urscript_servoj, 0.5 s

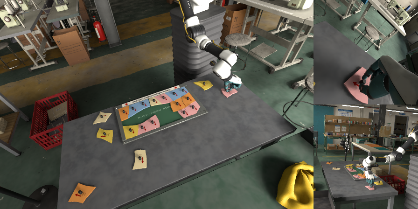R joints 35 6 54 42 -86 -85, 530 -183 24, 0 0 -100, 18 98 0, 4, tips 15 32 124, 16 58 126, 6 44 74, -10 40 66, -22 39 60. Torso joints 445. Base. Camera 1005 -873 737, -64 26 -72, 49 86 -13
servoj([0.6184, 0.1060, 0.9503, 0.7312, -1.4976, -1.4816])
rq_move(245)
set_thumb([0.015, 0.032, 0.124])
set_index([0.016, 0.058, 0.126])
set_middle([0.006, 0.044, 0.074])
set_ring([-0.010, 0.040, 0.066])
set_little([-0.022, 0.039, 0.060])
set_torso([0.445])
set_base([0.000, 0.000, 0.0000])

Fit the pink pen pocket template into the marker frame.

servoj([0.5943, 0.1102, 1.0720, 0.7331, -1.5704, -1.4161])
rq_move(255)
set_thumb([0.016, 0.040, 0.122])
set_index([0.017, 0.051, 0.123])
set_middle([0.006, 0.044, 0.070])
set_ring([-0.010, 0.040, 0.062])
set_little([-0.020, 0.039, 0.056])
set_base([0.000, 0.000, 0.0003])
